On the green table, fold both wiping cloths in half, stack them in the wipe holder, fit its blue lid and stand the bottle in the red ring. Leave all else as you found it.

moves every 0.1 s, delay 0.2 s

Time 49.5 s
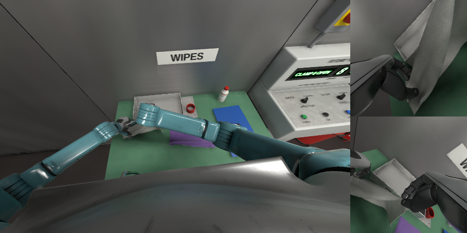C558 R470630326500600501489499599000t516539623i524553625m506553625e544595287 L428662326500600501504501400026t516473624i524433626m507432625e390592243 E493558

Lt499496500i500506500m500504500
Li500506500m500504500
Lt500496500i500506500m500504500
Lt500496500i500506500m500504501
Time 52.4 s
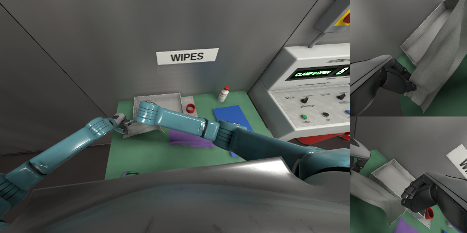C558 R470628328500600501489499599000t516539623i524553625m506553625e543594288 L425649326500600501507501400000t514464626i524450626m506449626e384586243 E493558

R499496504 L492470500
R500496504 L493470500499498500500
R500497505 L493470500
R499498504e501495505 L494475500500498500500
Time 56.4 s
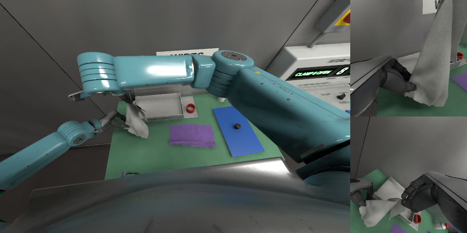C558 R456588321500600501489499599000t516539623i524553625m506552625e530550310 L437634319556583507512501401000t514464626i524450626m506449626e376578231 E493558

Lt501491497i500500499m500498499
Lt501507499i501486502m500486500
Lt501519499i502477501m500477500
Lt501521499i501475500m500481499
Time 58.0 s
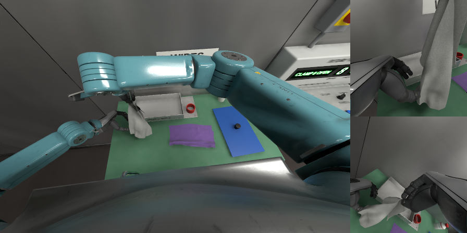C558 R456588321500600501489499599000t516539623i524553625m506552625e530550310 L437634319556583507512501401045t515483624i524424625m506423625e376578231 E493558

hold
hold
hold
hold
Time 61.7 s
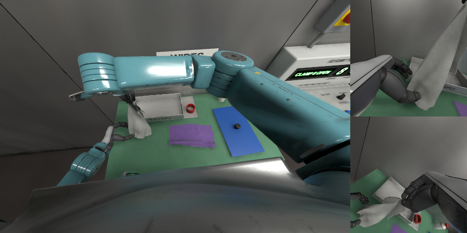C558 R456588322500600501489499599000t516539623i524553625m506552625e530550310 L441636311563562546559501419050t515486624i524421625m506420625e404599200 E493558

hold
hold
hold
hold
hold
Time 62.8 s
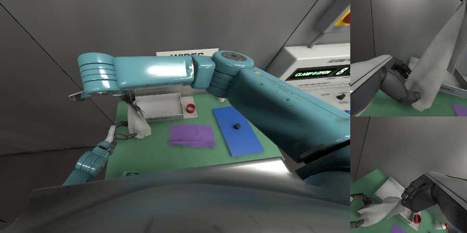C558 R456588321500600501489499599000t516539623i524553625m506552625e530550310 L443637312563562547560500420050t515486624i524421625m506420625e406600201 E493558

hold
L501500500t500496500i500503500m500504500
L501500501t500494500i500505500m500505500
L502500501i500505500m500505500
L502500501t500495500i500505500m500505500
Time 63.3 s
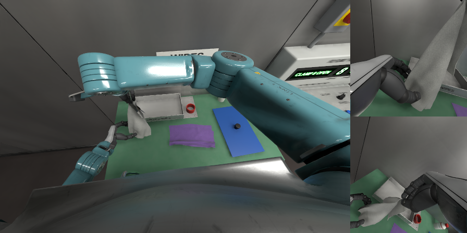C558 R456588321500600501489499599000t516539623i524553625m506552625e530550310 L443637312563562547560500420047t515484624i524422625m506422625e406600201 E493558

Lt500496500i500505500m500505500
L501500501t500496500i500505500m500505500
L501500501t500496500i500505500m500505500
L501500501t500496500i500505500m500505500
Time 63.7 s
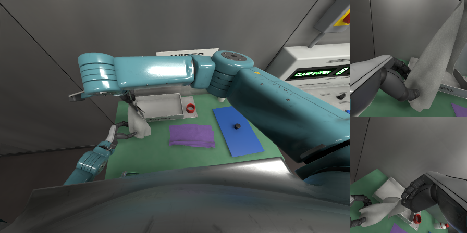C558 R456588321500600501489499599000t516539623i524553625m506552625e530550310 L443637313563562547560500420035t515478625i524429625m506429625e407601201 E493558

L501500501t500496500i500505500m500505500
Lt500495500i500505500m500505500
Lt500495500i500505500m500505500
Lt500495500i500505500m500505500
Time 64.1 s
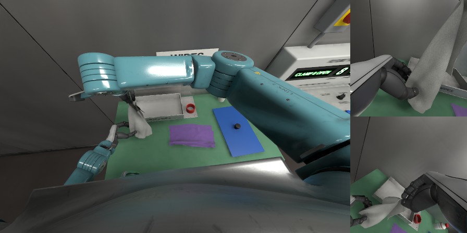C558 R456588321500600501489499599000t516539623i524553625m506552625e530550310 L444637313563562547560500420025t515474625i524434625m506434625e407601202 E493558

Lt500495500i500505500m500505500
Lt500495500i500506500m500505500
Lt500495500i500506500m500506500
Lt500495500i500506500m500506500
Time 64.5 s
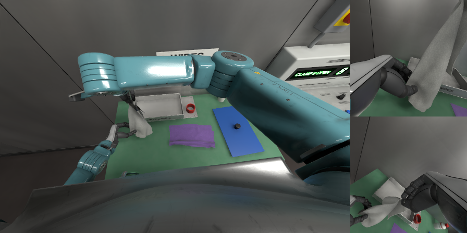C558 R456588321500600501489499599000t516539623i524553625m506552625e530550310 L444637313563562547560500420012t515468625i524441626m506441626e407601202 E493558

Lt500495500i500506500m500506500
Lt500495500i500506500m500506500
Lt500494500i500507499m500506500
Lt499493499m500505499
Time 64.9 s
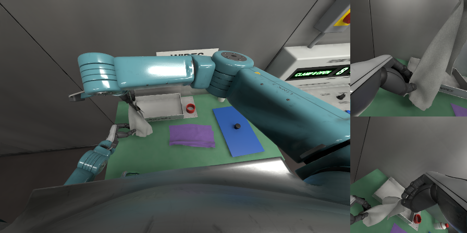C558 R456588321500600501489499599000t516539623i524553625m506552625e530550310 L444637313563562547560500420001t516463625i524447626m506447626e407601202 E493558

Lt500493499i499503499m500503498
Lt500490497i498505498m499505497
Lt501486495i497507498m499507496
Lt501484494i497508497m499509496
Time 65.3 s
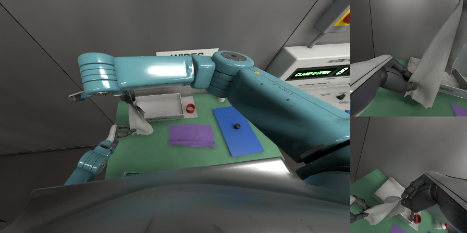C558 R456588321500600501489499599000t516539623i524553625m506552625e530550310 L444637313563562547560500420000t515462626i525450626m507449627e407601202 E493558

hold
Lt501483494i497507497
hold
hold
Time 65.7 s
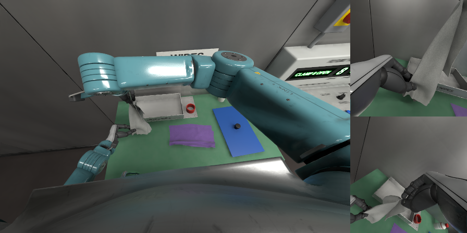C558 R456588321500600501489499599000t516539623i524553625m506552625e530550310 L444637313563562547560500420000t515463626i524451625m507451626e407601202 E493558

hold
Lt502482494
hold
hold
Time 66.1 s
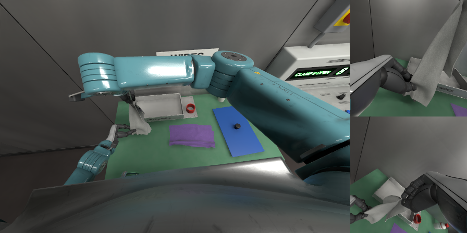C558 R456588321500600501489499599000t516539623i524553625m506552625e530550310 L444637313563562547560500420000t515463626i524452625m507451626e407601202 E493558

hold
hold
hold
hold
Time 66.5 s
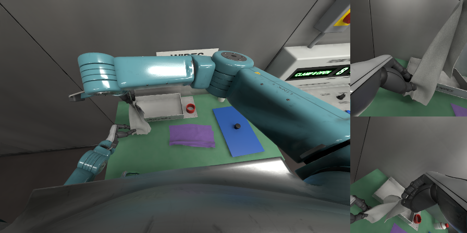C558 R456588321500600501489499599000t516539623i524553625m506552625e530550310 L444637313563562547560500420000t515463626i524452625m507451626e407601202 E493558

R501503501 L497498501499501503500
R503506502e504499502 L493495503497503506500
R505510504e507499503 L489493505496505508500
R505511505 L486492506495507509500
R506513505 L486491506495507510500
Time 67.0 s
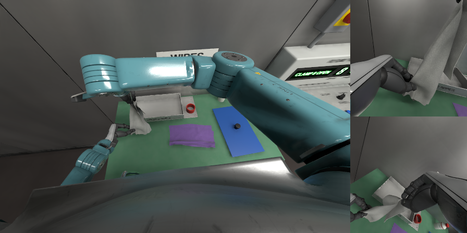C558 R456590322500600501489499599000t516539623i524553625m506552625e532550310 L442635314560567544558501418000t515463626i524452625m507451626e401599205 E493558

R506513505 L487491506495507511500
R506514505 L487492507495507511500e473483523
R506514505 L487492507494507511500
R505515505 L486492507495507511500
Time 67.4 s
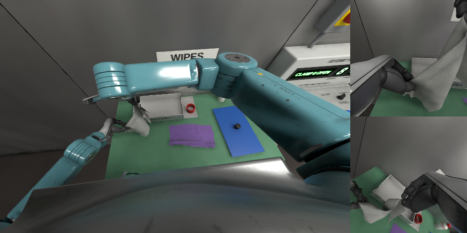C558 R459595324500600501489499599000t516539623i524553625m506552625e534552311 L436633316554577534550503413000t515463626i524452625m507451626e392595211 E493558

R505516506 L487493507495507511500
R506517506 L488494508495507511500
R506517506 L489494509495507512500
R505517507 L489494509496507512500
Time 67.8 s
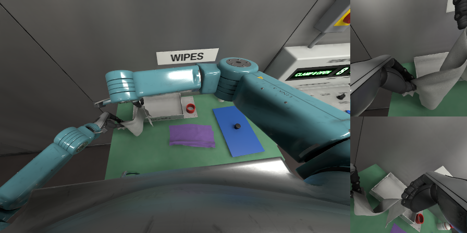C558 R461602327500600501489499599000t516539623i524553625m506552625e538556311 L430630319542588521539503408000t515463626i524452625m507451626e382587223 E493558

R505518507 L490494508496507511500
R505520506 L490495508496506511500
R505520507e505506499 L490496510496506512500
R505520507e505506499 L491496510496507512500
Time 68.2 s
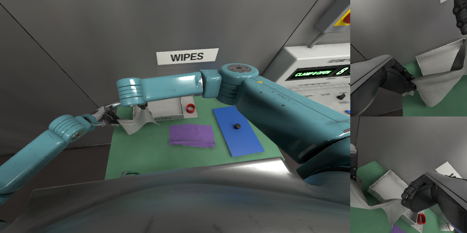C558 R463610329500600501489499599000t516539623i524553625m506552625e540560310 L424628322528595511528503404000t515463626i524452625m507451626e379583231 E493558

R505521508e505508499 L492496510497507512500
R504521507e504509498 L492497510497506511500
R504520507e503508498 L493498509497506510500
R503516505 L495499508498505508500
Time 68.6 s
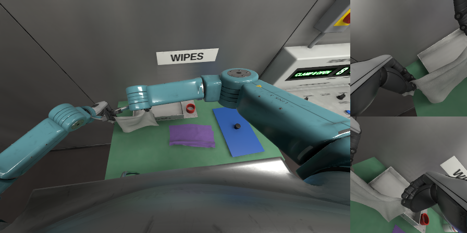C558 R465619333500600501489499599000t516539623i524553625m506552625e542563310 L420626326511599504518502402000t514463626i524452625m507451626e379582239 E493558

R503512504 L497499506499503506500
R501506502 L498499503499502504500
hold
L500500500500500500500
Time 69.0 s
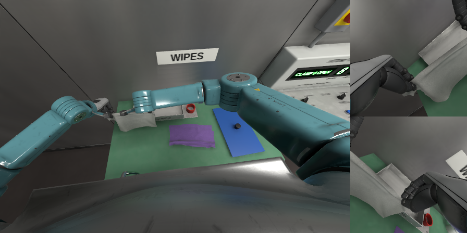C558 R467625335500600501489499599000t516539623i524553625m506552625e542565309 L417625329500600501512501401000t514463626i524452625m507451626e380581243 E493558

R500500500
hold
hold
hold
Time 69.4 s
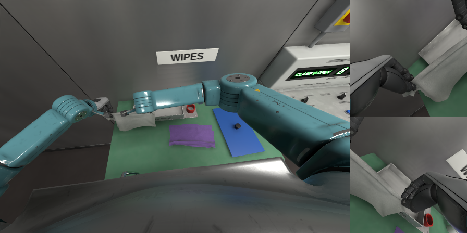C558 R467625335500600501489499599000t516539623i524553625m506552625e542565309 L417625329500600501512501401000t514463626i524452625m507451626e380581243 E493558

hold
hold
hold
hold
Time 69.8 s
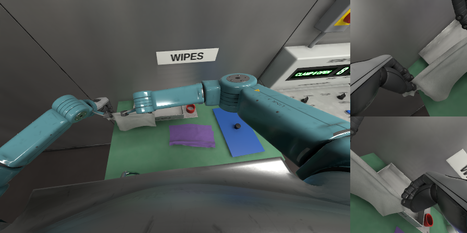C558 R467625335500600501489499599000t516539623i524553625m506552625e542565309 L417625329500600501512501401000t514463626i524452625m507451626e380581243 E493558

hold
hold
hold
hold
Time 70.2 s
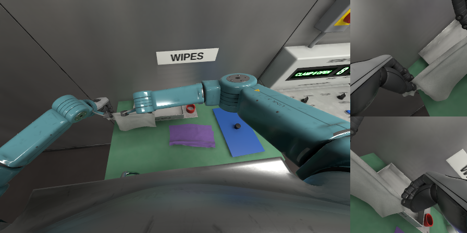C558 R467625335500600501489499599000t516539623i524553625m506552625e542565309 L417625329500600501512501401000t514463626i524452625m507451626e380581243 E493558

hold
hold
hold
hold
hold
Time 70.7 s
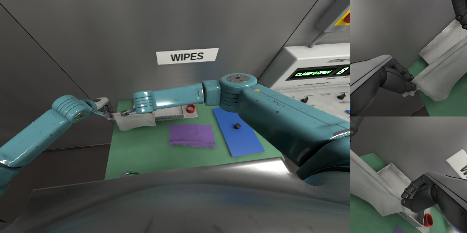C558 R467625335500600501489499599000t516539623i524553625m506552625e542565309 L417625329500600501512501401000t514463626i524452625m507451626e380581243 E493558

hold
R501508491 L501508491
R503516481 L502516481
R504522474 L502522474
R504525471 L503525471
R504527470e500516491 L503528470
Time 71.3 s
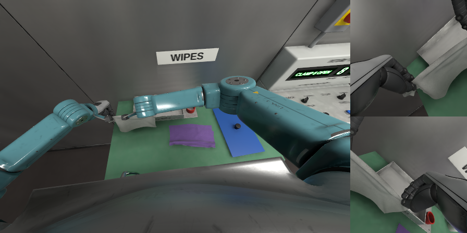C558 R467629331500600501489499599000t516539623i524553625m506552625e543568308 L418629325500600501512501401000t514463626i524452625m507451626e379582239 E493558

R504528471e499516490 L503528471
R504527473e498516489 L503527473
R504526474500500500500e498516489 L503526474
R503525476 L503525476
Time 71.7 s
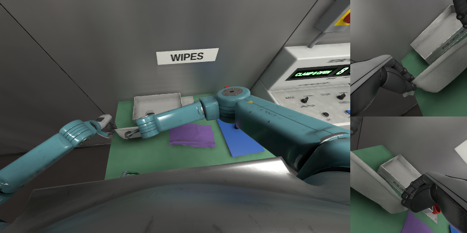C558 R469640319500600501489499599000t516539623i524553625m506552625e543575304 L419640313500600501512501401000t515463626i524452625m507451626e379583229 E493558

R503525477 L503525477
R503525478e501522482 L502525478
R502525479e502524479 L502525478
R502523480e502522480 L503523480
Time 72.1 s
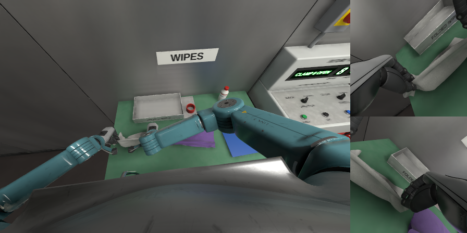C558 R471653307500600501489499599000t516539623i524553625m506552625e542585297 L421653301500600501512501401000t515463626i524452625m507451626e380584219 E493558

R502519483e502519482 L502520484
R501512491e502511488 L501511491
L500504497
R500500500
